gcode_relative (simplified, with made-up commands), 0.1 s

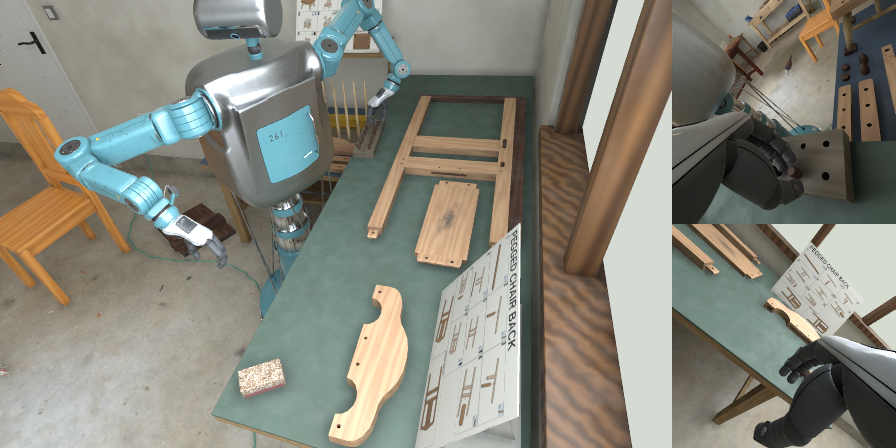R 291 -401 167, 0 0 -100, 91 42 0, 64, tips 15 7 124, 21 86 125, 5 86 125. L -17 523 51, 1 0 -100, 30 96 0, 20, tips 15 -29 124, 24 -64 125, 7 -64 125. Base. Camera 1137 -593 896, -62 44 -65, 66 74 -13

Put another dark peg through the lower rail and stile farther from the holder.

T2 G91 G1 X0.0 Y0.0 Z0.0 A0.0 B0.0 C0.0 S13.8
T2 M100 (thumb) 0.0 -1.0 0.0
T2 M100 (index) 0.0 1.0 0.0
T2 M100 (middle) 0.0 1.1 0.0
